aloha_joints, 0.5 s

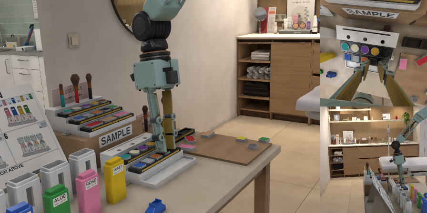R joints 8 37 103 6 50 -13, 733 -69 72, -16 10 -98, 1 -99 -10, 34. Torso joints 36. Camera 93 798 455, 58 -77 -25, -81 -59 -5
[0.136, 0.645, 1.800, 0.101, 0.871, -0.223, 0.19, 0.036]

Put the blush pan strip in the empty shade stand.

[0.208, 0.730, 1.546, -0.006, 1.129, -0.224, 0.48, 0.036]
